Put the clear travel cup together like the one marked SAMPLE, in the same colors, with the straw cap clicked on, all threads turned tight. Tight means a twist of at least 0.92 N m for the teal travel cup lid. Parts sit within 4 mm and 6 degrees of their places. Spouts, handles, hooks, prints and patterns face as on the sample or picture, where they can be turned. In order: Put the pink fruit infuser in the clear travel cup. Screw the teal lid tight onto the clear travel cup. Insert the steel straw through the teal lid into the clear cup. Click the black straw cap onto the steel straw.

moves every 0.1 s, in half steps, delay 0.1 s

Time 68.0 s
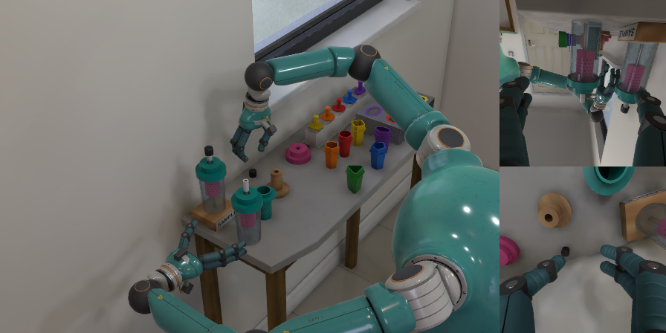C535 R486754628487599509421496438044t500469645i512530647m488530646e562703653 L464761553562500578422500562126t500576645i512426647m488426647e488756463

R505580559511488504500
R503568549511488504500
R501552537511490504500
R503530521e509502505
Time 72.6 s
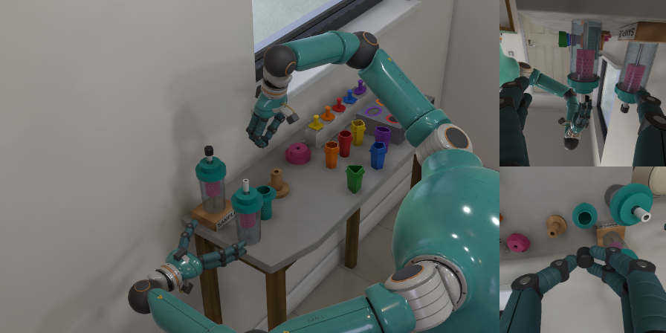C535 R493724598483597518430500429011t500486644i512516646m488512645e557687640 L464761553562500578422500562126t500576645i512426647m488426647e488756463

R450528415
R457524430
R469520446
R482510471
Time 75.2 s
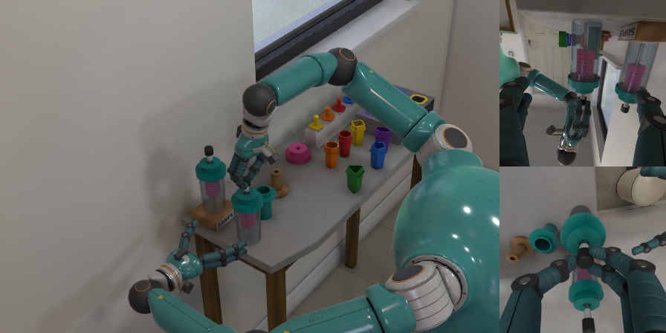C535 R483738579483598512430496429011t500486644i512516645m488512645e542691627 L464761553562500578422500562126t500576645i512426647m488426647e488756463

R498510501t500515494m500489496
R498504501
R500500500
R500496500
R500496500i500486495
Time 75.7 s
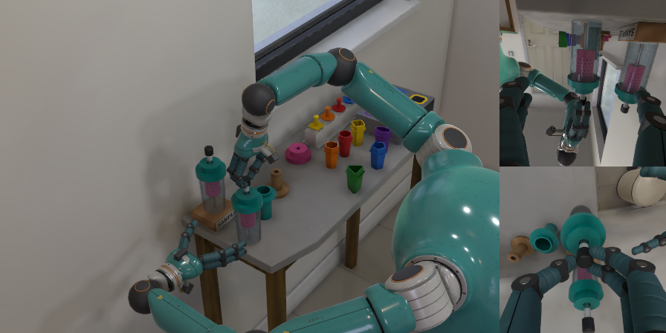C535 R483738579484598512430497429011t500486644i512515645m488512646e542691627 L464761553562500578422500562126t500576645i512426647m488426647e488756463

hold
Rt500514494i500487495m500491496
Rt500513495m500492497
Rt500512495i500488495
hold
R500502500499500498500t500511495i500489496m500493497
R502506499
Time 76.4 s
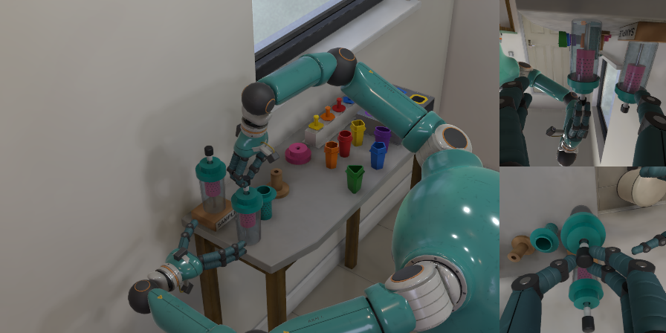C535 R483737579484598512430497429011t500485645i512516646m488512646e542691627 L464761553562500578422500562126t500576645i512426647m488426647e488756463

R500506500
R500504500
Rt500513495i500488495m500492497
hold
hold
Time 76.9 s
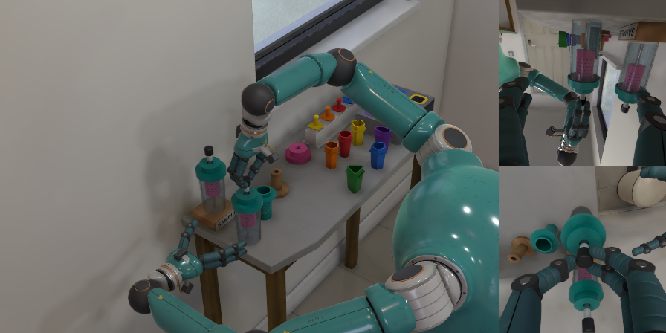C535 R483738578484598512430497429013t500484645i512516646m488512646e542691627 L464761553562500578422500562126t500576645i512426647m488426647e488756463

Rt500507498i500493498m500496499
Rt500500499i500500501m500499500
Rt500499500i500502500m500502500
Rt500497500i500503500m500503500
Rt500497500i500504500m500504500
Rt500491500i500508500m500511500
Rt500483500i500517500m500519500
Rt500482501i500516501m500519501
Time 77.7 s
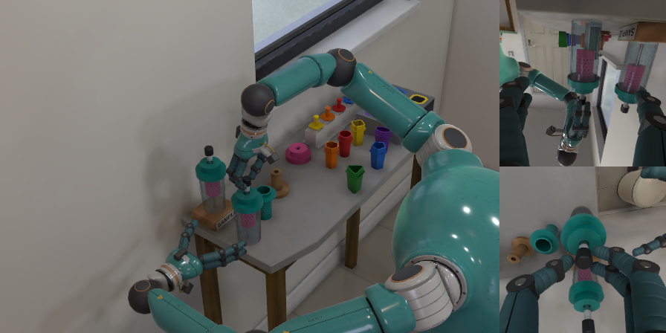C535 R483738579485598512430498429025t500478645i512522646m488519646e542692627 L464761553562500578422500562126t500576645i512426647m488426647e488756463

hold
Rm500507500
Ri500502500
Rm500502500
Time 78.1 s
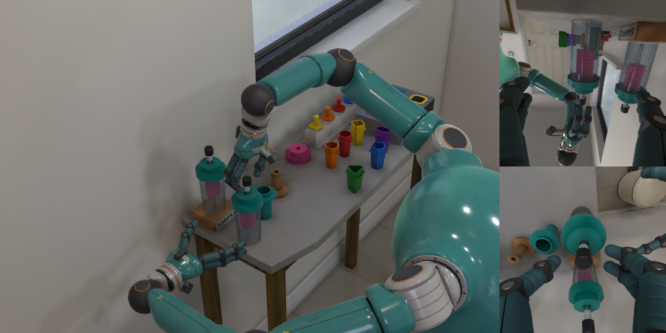C535 R483738579485598512430498429056t500463646i512536647m488535646e542692627 L464761553562500578422500562126t500576645i512426647m488426647e488756463

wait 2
R500490500
R502472499
R503452497
R504436494
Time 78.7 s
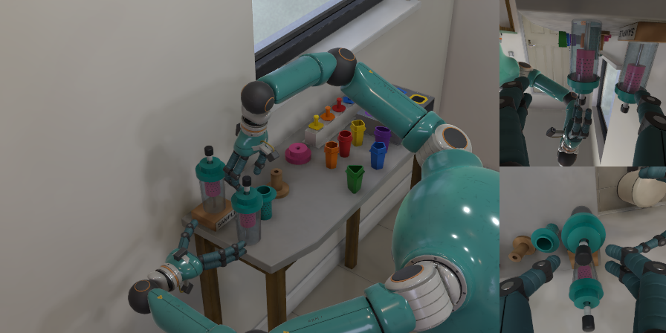C535 R483735579485598512430498429057t500463646i512536647m488536647e542691626 L464761553562500578422500562126t500576645i512426647m488426647e488756463

R505434496
R505446496
R503464497e506482489
Re504488494
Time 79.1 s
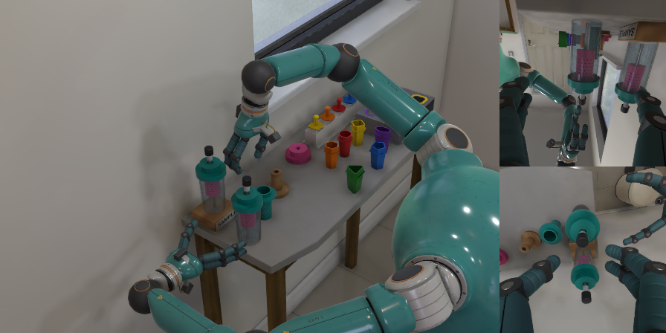C535 R484722577485598512430497429057t500463646i512536647m488536647e543685622 L464761553562500578422500562126t500576645i512426647m488426647e488756463

hold
hold
hold
R500500500
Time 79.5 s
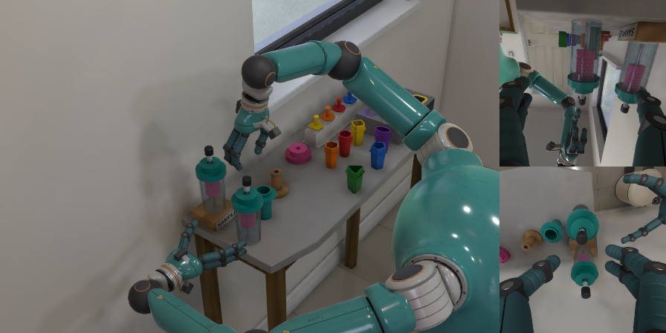C535 R484721577485598512430498429057t500463646i512536647m488536647e543684622 L464761553562500578422500562126t500576645i512426647m488426647e488756463

hold
hold
hold
hold
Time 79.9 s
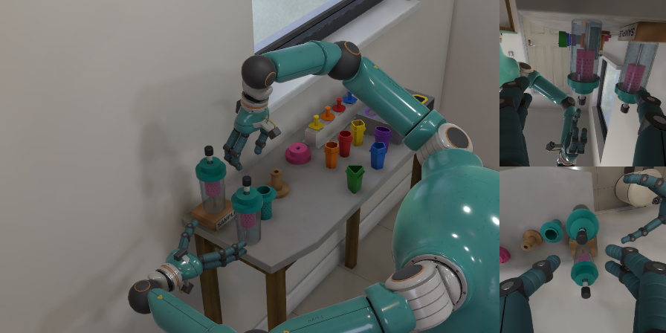C535 R484721577485598512430498429057t500463646i512536647m488536647e543684622 L464761553562500578422500562126t500576645i512426647m488426647e488756463

hold
hold
hold
hold
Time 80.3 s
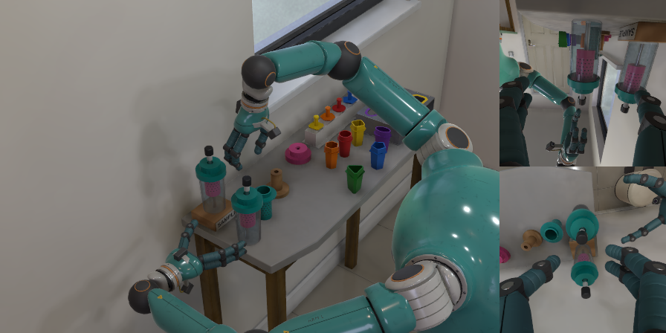C535 R484721577485598512430498429057t500463646i512536647m488536647e543684622 L464761553562500578422500562126t500576645i512426647m488426647e488756463

done
